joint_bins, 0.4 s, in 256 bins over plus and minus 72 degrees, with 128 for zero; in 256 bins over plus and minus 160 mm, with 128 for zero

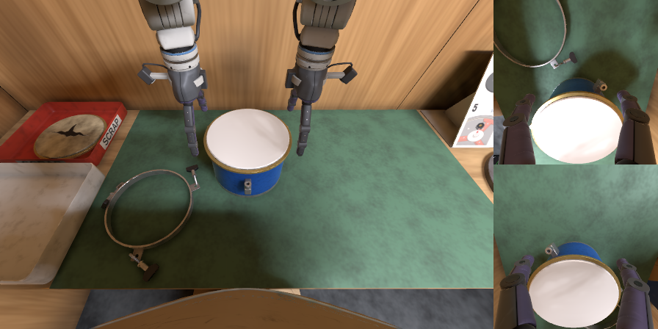R joints 127 0 -121 73 -71 42 -20, 450 -114 169, 0 0 -100, -100 -1 0, 126, tips 0 -75 146, 0 74 146. L joints 126 0 -119 73 -73 40 -20, 448 112 168, 0 0 -100, 100 -1 0, 126, tips 0 75 146, 0 -74 147. Torso joints 425. Base. Head 0 53. Camera 103 0 485, 59 0 -80, 0 -100 0

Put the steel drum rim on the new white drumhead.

128 129 136 135 125 123 180 203 128 141 128 128 113 128 131 134 131 143 131 124 185 205 128 116 128 128 142 128 128 128 128 128 128 128
